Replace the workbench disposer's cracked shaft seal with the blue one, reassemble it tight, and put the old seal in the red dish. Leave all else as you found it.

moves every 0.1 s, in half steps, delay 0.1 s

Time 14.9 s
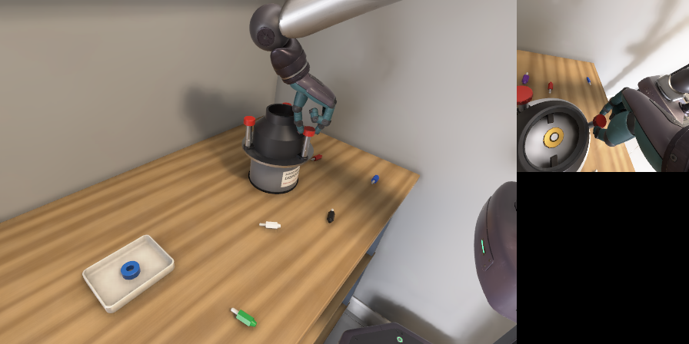C536 R535572397501600501600499510011t515528624i515565626m506544573r490540565l479539559e579481360

R502498499500406500500m500500497r500500497
R502498499498384501500i503481494m500500497r500500497l501501498
R502498499499376498500t502518495m500500497l501501498
R502498499499374498500m500500497r500500497l500500498
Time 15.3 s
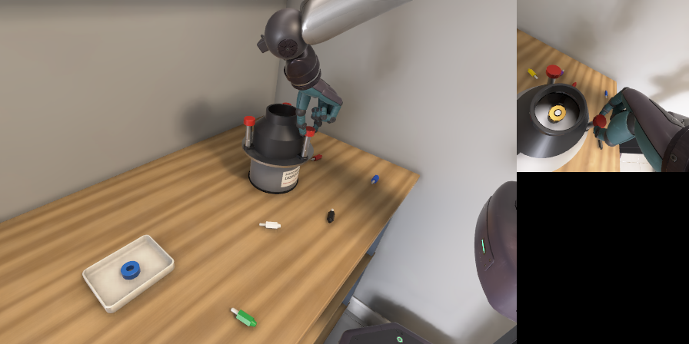C536 R535572397500600501578499562011t515528624i515564626m506544569r490540561l479539555e585475356

R502498499499374498500m500500497l500500498e581454471
R502498499499374498500m500500497r500501497l500500498
R502498499499374498500
R502500499498374499500m500500497l500501498
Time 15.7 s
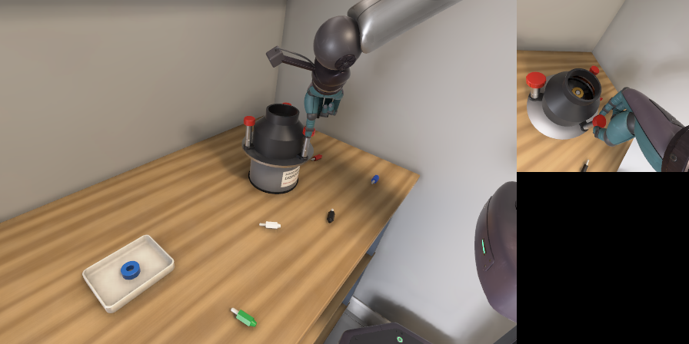C536 R535572397501600502511498599011t515528624i515564626m507544565r491541558l479540553e598466351

R504500499498378499500
R504500499498394501500t501518495m500501498r499501499
R504500499498414501500
R504500499498428501500l500501500
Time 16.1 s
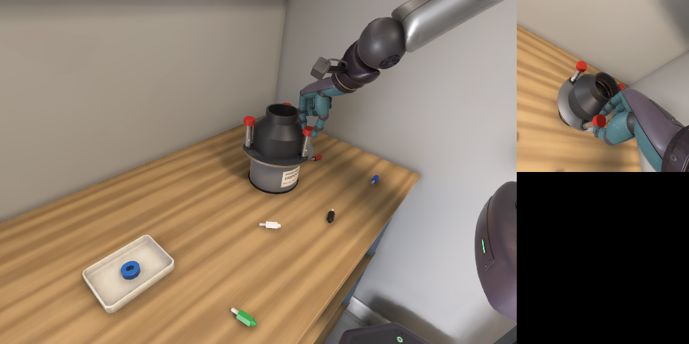C536 R535572397502600501443500582011t516528624i515564626m507544563r490541557l479541551e611462348

R504500499498434501500t500518495r500501499
R504500501498434501500
R504500501498434501500e579536606
R502500501498434501500
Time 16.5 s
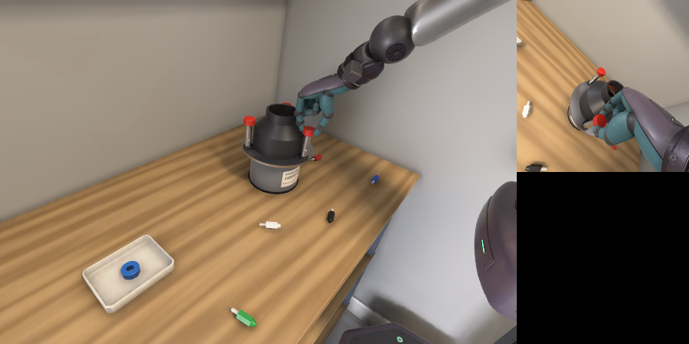C536 R535572397502600502414500551011t516529624i515565626m507545562r490542556l478542551e620463356

R502502499496428499500
R502500499496416499500
R504498501496412501500
R505498503496436501500
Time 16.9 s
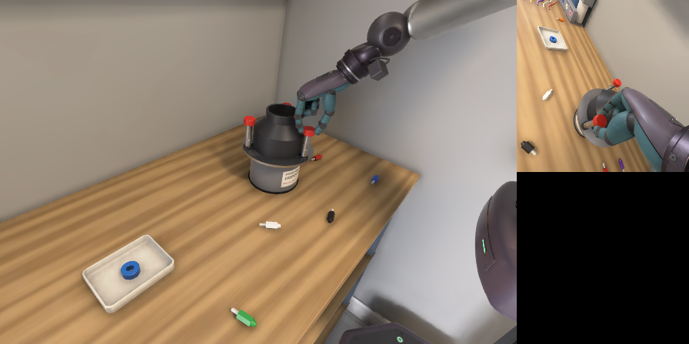C536 R535572397502600503400502506011t515529625i515564626m507545562r490542556l478542551e636475379

R503498503496468501500
hold
hold
hold
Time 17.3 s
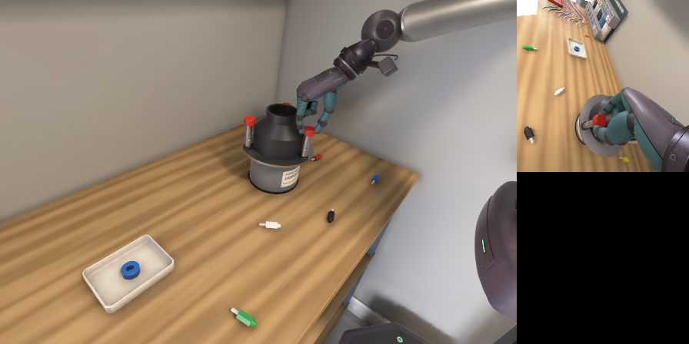C536 R535572397500600502401501484011t516529625i515564626m507545562r490542556l478542551e644490393

R502500501498506499500t499513496i502485495
R502500499498516499500t500504499i501495499
R502500499499546498500t500499500i500501500
R504502499500574500500t500497500i500503500
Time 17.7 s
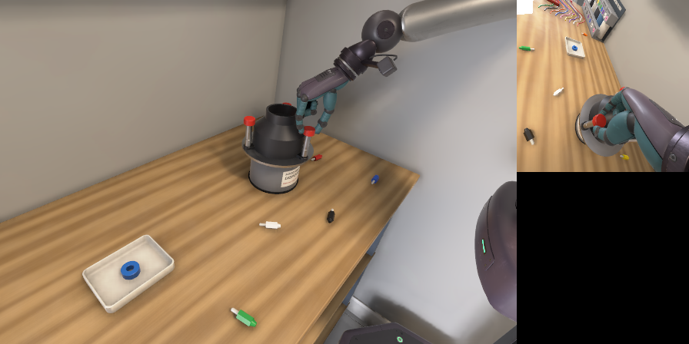C536 R535572397501600502401501489012t516528625i515565626m507545562r490542556l478542551e643488392

R503500497500586500500t500495500i499505500
R501498498501576502500t500493500i500507499m500499505r500500503l500499501
R500496500501564502500t499496500m500499506r500499504l501498505e415434379
R502496501501556502500i501502500m500501507r500498507l500499504
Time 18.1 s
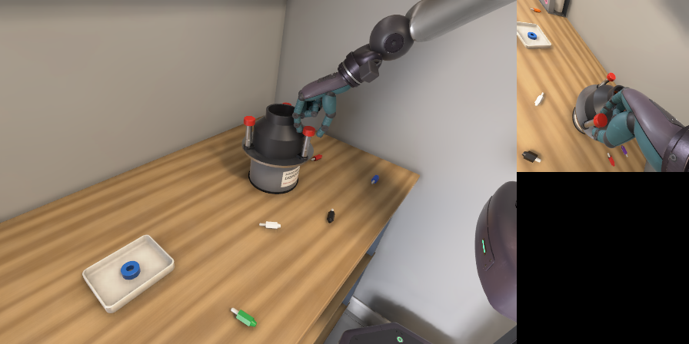C536 R535573397502600501405501532019t516523625i514570626m507545563r490542557l478541551e630469370

R502496501501554502500i500499500m500500506r500499504l500499503
R502496499502554501500m500500505r500500503l500500502
R502496499502556501500t500501500m500499504r500500502
R502496499502558501500r500500502l500500502
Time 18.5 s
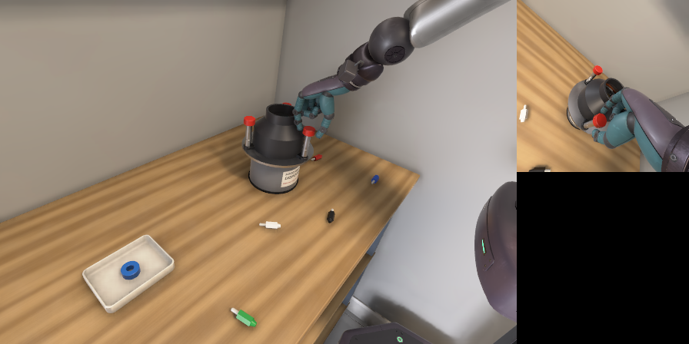C536 R535573397501600501424500565021t515521625i515572625m507544572r490541563l478540556e617462352

R502496501501558502500r500500502
R502496501501564502500r500500502l500500502
R502498501500586500500
R502500499502610499500r500499501l501500501e437516506
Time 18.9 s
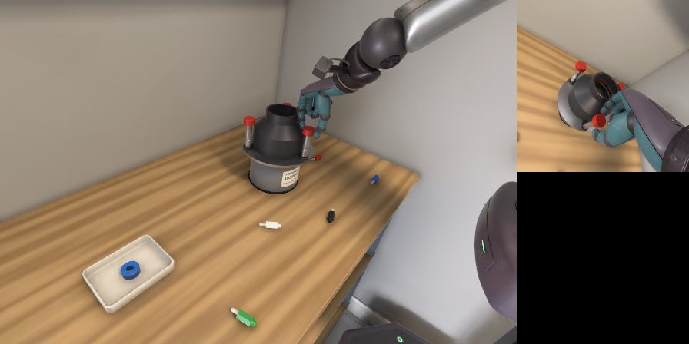C536 R535572397500600501454499589020t515522625i515572625m507544574r490541565l478540558e609461343

R500500500502624501500l501500501
R501500498502628501500
R501500498502630501500l500499501
R503502497500630500500
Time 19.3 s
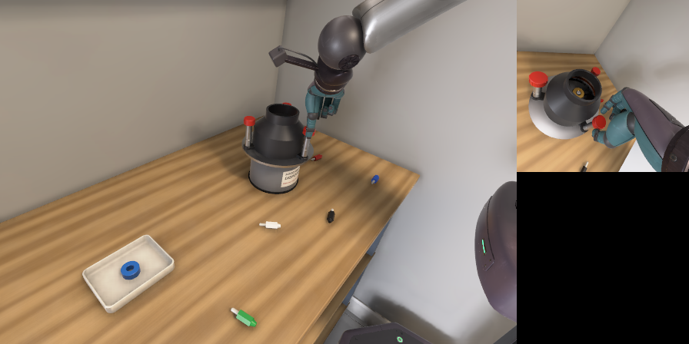C536 R535572397500600502527498596020t515522625i515572625m507544574r490540566l479540559e597465344

R503502497500630500500
R503502497499630502500e424558542
R501502498499630502500
R502502499499620502500
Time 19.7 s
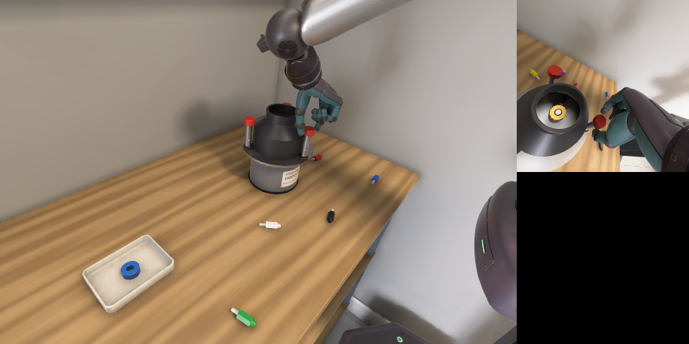C536 R535572397500600503588498548020t515522625i515572625m507544574r490540566l478539560e582474349

R502500499498580501500
R502500499498538501500
hold
hold
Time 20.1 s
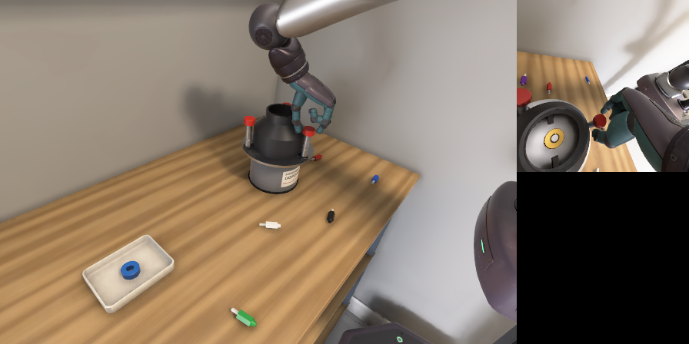C536 R535572397501600502600499504020t515522625i515572625m507544574r490540566l478539560e576480354

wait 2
Rt500502500i500498500
Rt500512500i501488500
R504500501500498500500t500505499i500495499l501500499
Rt500504500i500496500l501500500
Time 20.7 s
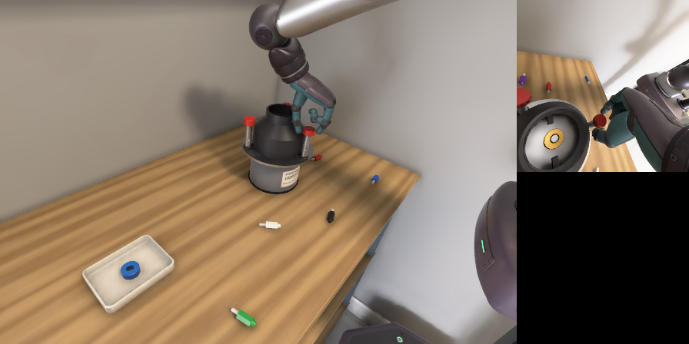C536 R535572397501600502600499504016t515525625i515569626m507544574r490540566l478539560e575481355

R504498501500494500500t500504499i500495499
R504498499500486500500t501512497i502488497m500500498r500501498l500501498
R504498499500472500500t502518495i503483495m500500497r500500497l500500497
R504500499500438500500t502519494i503483494l501500497
